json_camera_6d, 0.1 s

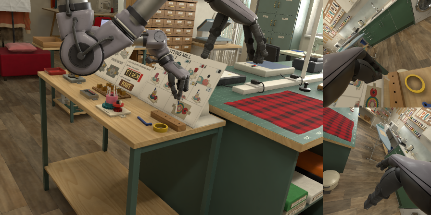R 157 -120 701, -8 94 34, 99 3 15, 96, tips 15 -12 123, 26 105 124, 5 106 125, -16 106 122, -40 102 103. L 66 -46 1227, 1 96 28, -86 -13 49, 0, tips 15 -39 125, 21 -53 126, 5 -43 71, -11 -40 63, -27 -38 57. Base. Camera 496, 9 -94 -33
{"right": {"position": [0.157, -0.120, 0.701], "rotation": [-0.129, -0.346, 0.929, 0.988, 0.035, 0.150], "gripper": 0.096, "thumb": [0.015, -0.012, 0.123], "index": [0.026, 0.105, 0.124], "middle": [0.005, 0.106, 0.125], "ring": [-0.016, 0.106, 0.122], "little": [-0.040, 0.102, 0.103]}, "left": {"position": [0.066, -0.046, 1.227], "rotation": [-0.507, 0.252, -0.824, -0.862, -0.132, 0.490], "gripper": 0.000, "thumb": [0.015, -0.039, 0.125], "index": [0.021, -0.053, 0.126], "middle": [0.005, -0.043, 0.071], "ring": [-0.011, -0.040, 0.063], "little": [-0.027, -0.038, 0.057]}, "base": [0.000, 0.000, 0.000]}

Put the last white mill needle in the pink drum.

{"right": {"position": [0.157, -0.120, 0.702], "rotation": [-0.129, -0.345, 0.930, 0.988, 0.035, 0.149], "gripper": 0.096, "thumb": [0.015, -0.012, 0.123], "index": [0.026, 0.105, 0.124], "middle": [0.005, 0.106, 0.125], "ring": [-0.016, 0.106, 0.122], "little": [-0.040, 0.102, 0.103]}, "left": {"position": [0.066, -0.095, 1.212], "rotation": [-0.526, 0.246, -0.814, -0.850, -0.137, 0.508], "gripper": 0.000, "thumb": [0.016, -0.044, 0.124], "index": [0.021, -0.048, 0.125], "middle": [0.005, -0.043, 0.072], "ring": [-0.011, -0.040, 0.063], "little": [-0.027, -0.038, 0.058]}, "base": [0.000, 0.000, 0.000]}
